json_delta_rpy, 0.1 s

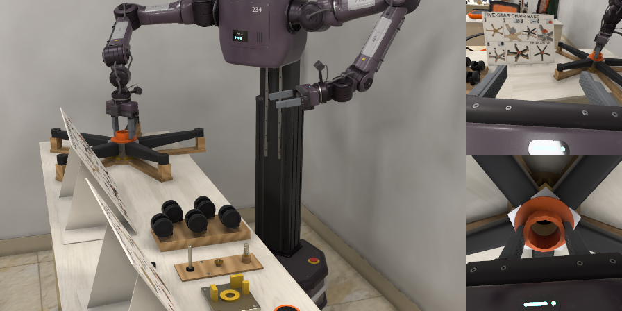R 418 -355 92, 0 0 -100, -5 100 0, 55. L 380 241 280, 61 -78 -15, -79 -61 -2, 110. Base. Camera 2106 1144 735, -81 -50 -31, -52 85 0

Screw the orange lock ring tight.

{"right": {"rotation": {"roll": 0.2, "pitch": -0.2, "yaw": -0.1}, "grip": 0.66}}
